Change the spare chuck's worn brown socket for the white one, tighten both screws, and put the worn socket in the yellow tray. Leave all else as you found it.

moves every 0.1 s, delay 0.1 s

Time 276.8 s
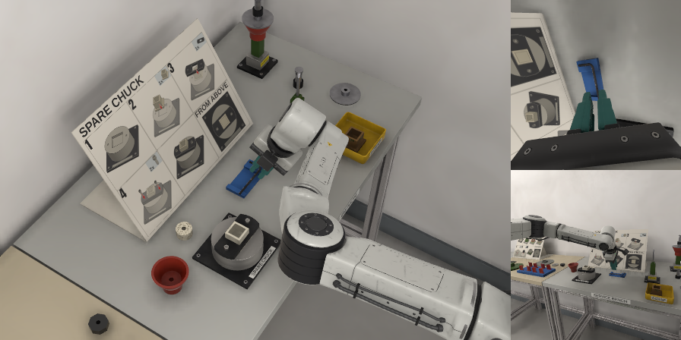C550 R499809510468593521577538449017e518739413

R509471495494500490534
R505482497496500494500
R502491498498500497500
hold
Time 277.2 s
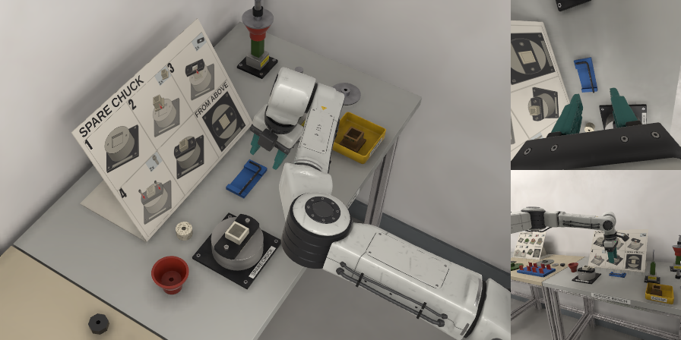C550 R503796508482598512582522447053e520732415

hold
hold
hold
hold
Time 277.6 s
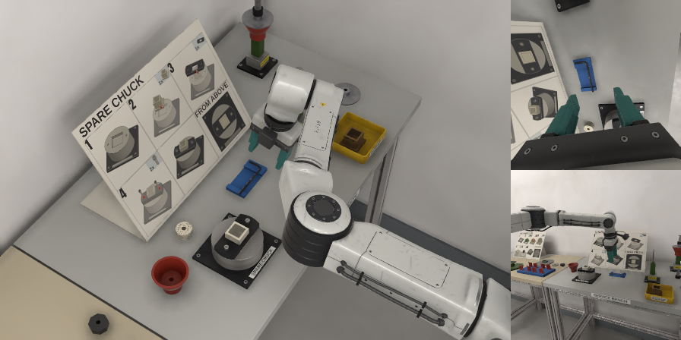C550 R503796507483598512582521446060e520731415

hold
hold
hold
hold
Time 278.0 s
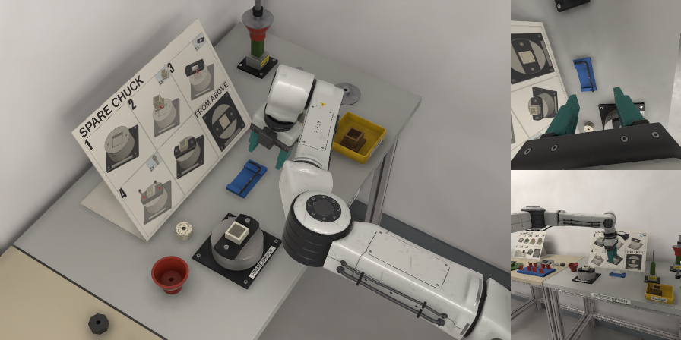C550 R503796507483598512582521446060e520731415

done
